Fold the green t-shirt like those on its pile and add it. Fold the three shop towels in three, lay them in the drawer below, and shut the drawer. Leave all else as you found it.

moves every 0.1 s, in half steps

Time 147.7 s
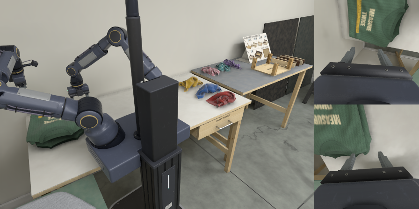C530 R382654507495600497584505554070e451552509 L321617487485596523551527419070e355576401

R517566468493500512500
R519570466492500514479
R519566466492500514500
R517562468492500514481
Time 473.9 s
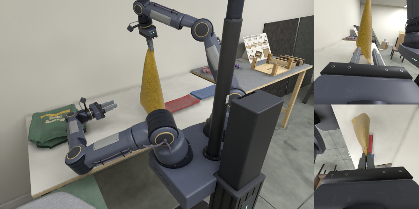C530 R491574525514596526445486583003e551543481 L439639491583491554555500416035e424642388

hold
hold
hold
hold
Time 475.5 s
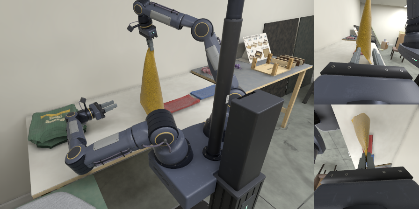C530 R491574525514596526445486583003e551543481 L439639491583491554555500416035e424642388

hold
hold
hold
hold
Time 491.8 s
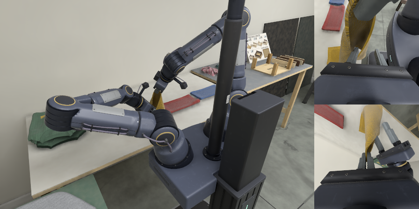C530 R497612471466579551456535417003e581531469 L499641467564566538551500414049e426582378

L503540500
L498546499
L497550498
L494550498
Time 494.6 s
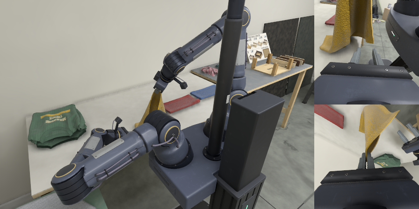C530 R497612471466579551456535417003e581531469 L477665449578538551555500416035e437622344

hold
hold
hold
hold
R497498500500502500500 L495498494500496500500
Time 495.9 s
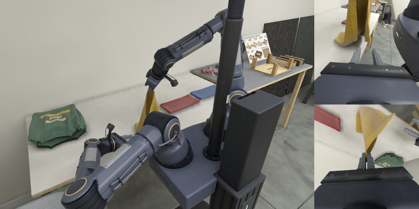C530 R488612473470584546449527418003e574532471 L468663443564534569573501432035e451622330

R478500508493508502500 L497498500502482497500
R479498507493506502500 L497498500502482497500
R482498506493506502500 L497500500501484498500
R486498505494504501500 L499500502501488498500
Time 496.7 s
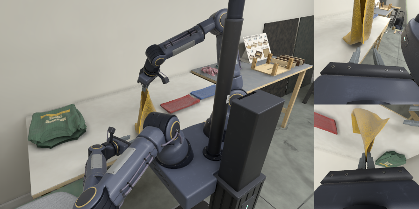C530 R481612476473587542443520420003e568534473 L467664443552531580584500446038e459623325

L502498501
hold
hold
hold
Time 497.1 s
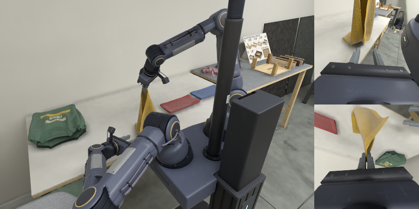C530 R481611476472587542443520420003e568534473 L467663443552531580584500445038e459623325

hold
hold
hold
hold
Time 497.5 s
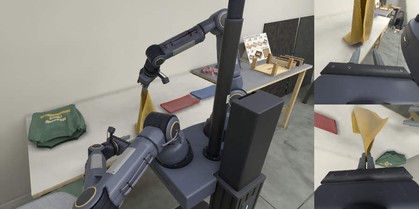C530 R481611476472587542443520420003e568534473 L467663443552531580584500445038e459623325

hold
hold
L506500518e488512509
L509500537500498500497
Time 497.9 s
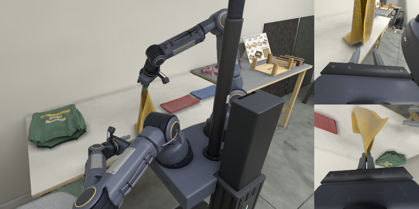C530 R481611476472587542443520420003e568534473 L467664445552531580584500445038e458624326

L511500544
L512502540
L514504534
L514504531
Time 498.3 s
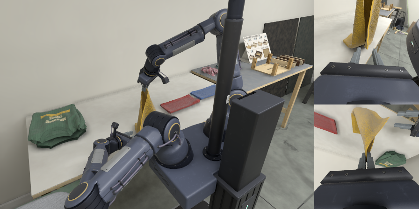C530 R481611476472587542443520420003e568534473 L469664454552531580584499446035e450626332

L516506528
L517506526500500503496
L516506525
L516508522500500500500
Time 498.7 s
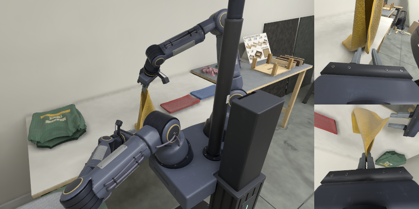C530 R481611476472587542443520420003e568534473 L472666460551531580584500446031e444628337

L516508522
L514506521500500500495
L510504516
L505502509
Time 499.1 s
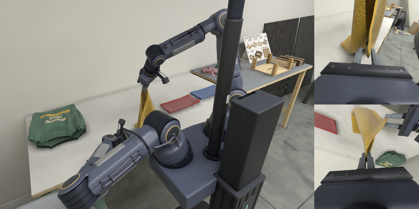C530 R481611476472587542443520420003e568534473 L474668464552531580584500446026e440630342

L505500504
hold
hold
L503498500500500500494
hold
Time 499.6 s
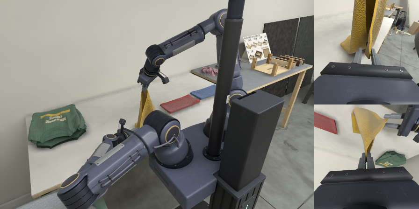C530 R481611476472587542443520420003e568534473 L475668465552531580584500446026e440630342

hold
hold
L501500498500500500494
hold
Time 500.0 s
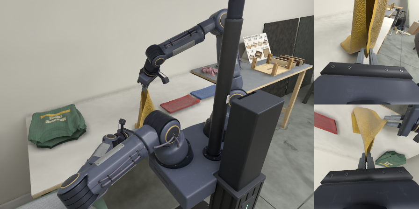C530 R481611476472587542443520420003e568534473 L475668465552531580584500446014e440630342

hold
L503498500499500502495
hold
L503498500502500501497
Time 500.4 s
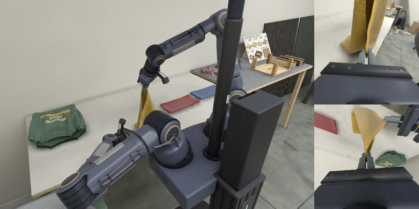C530 R481611476472587542443520420003e568534473 L475668465552531580584500446003e440629342

hold
L503498500500500500506
hold
hold
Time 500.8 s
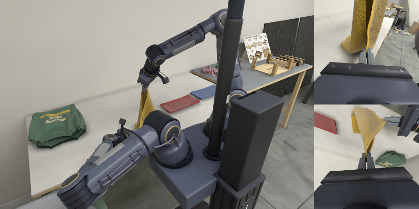C530 R481611476472587542443520420003e568534473 L475668465552531580584500446006e440630342

hold
L503500500500500500495
hold
hold
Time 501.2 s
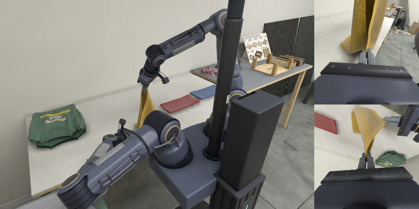C530 R481611476472587542443520420003e568534473 L475668465552531580584500446003e440630342

hold
hold
hold
L503498500500500500490
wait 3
R508496503497506500500 L498494499499500504500
R512494504495512503500 L495488496497502508500
R515492507494516505500 L495484496494502508500
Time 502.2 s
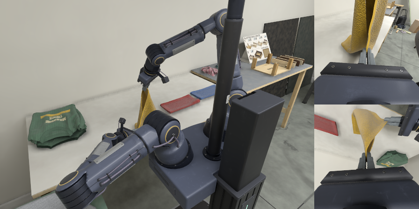C530 R482611476473587541439518423003e569533473 L474667465551533579584501445003e439627343

R514490508491516505500 L495482496493502509500
R515488509491518505500 L494480498494502511500
R517490511491520505500 L494480498494502511500
R519490512491520505500 L492476497491504511500
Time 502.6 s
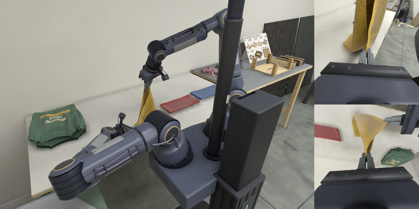C530 R485609478475589539430512429003e572533474 L472663464550540577583504444003e436616345

R520488510488522506500 L492474497491504511500
R521486512488524506500 L494472498493504512500
R520488513488522506500 L494470498492504514500
R520488513487524507500 L494468498491504515500
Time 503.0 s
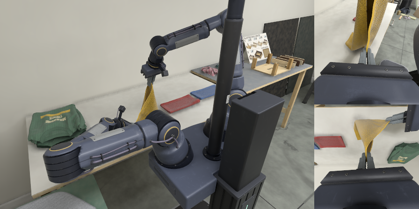C530 R489607481478591534418502443003e576533474 L470657463548551572581508441003e434601348

R522486514488526509500 L494466498491504515500
R523484513487526507500 L494464498492504514500
R523486513487526507500 L494464498492504514500
R523486516487528507500 L493460499491504515500
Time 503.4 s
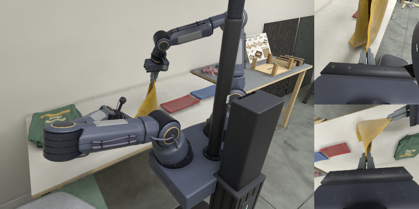C530 R493604485479593529408492461003e581532475 L468650463543561566578512438003e437586351

R525486514487528507500 L494458501489504517500
R526484515485530509500 L496458502489504517500
R526484515485530509500 L498456503489504514500
R525486514484528508500 L499454502489504514500
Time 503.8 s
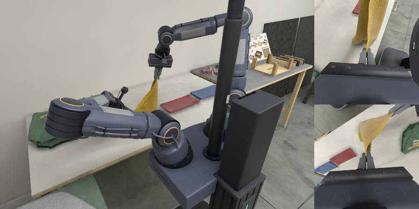C530 R497601488479595523403483483003e587532475 L466641463537571559575515435003e442571355

R523486516484528508500 L499452502489504517500
R525484517485530509500 L498450503489504517500
R526484515485530509500 L499450504489506517500
R525484514485530509500 L502450504489506517500
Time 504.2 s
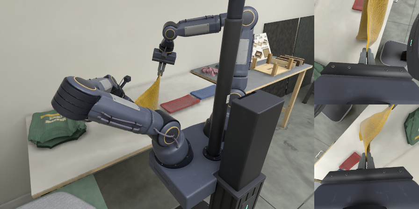C530 R502598492478596516403477507003e593532474 L465630464530580552571518431003e449559359

R523484516487530507500 L502450504491504515500
R525484514485528506500 L502448507489504514500
R525486514485528506500 L502450507489504514500
R523486516487528507500 L505450506491504515500
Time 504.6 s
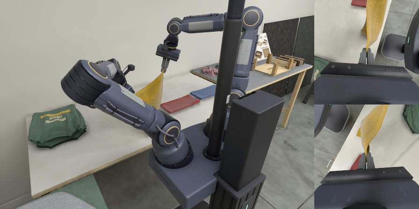C530 R507595496476597511408474531003e597532473 L465619466522587544566520428003e456551364

R523486513488526509500 L505450506491504515500
R521486512487526507500 L507450508491504515500
R520486513487526507500 L508450509491504515500
R520488513487524507500 L508452509490504513500
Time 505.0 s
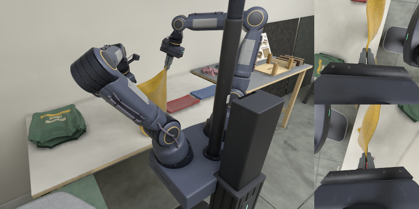C530 R510592499473596507417473549003e602532472 L466610467513592537563521425003e461545369

R521488512487524507500 L508452509490504513500
R520488510489524507500 L509456507492504514500
R518488509491522505500 L509458507493504512500
R518488509489520504500 L509458507491504511500
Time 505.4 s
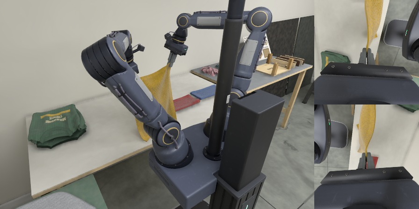C530 R515590502468595503430475567003e606533470 L467599470504595529558522422003e467540374

R515490509491520505500 L509460507491504511500
R515490509491518505500 L508462509494504511500
R515490507491516505500 L509466507494504511500
R513492505492516504500 L508470506494502508500
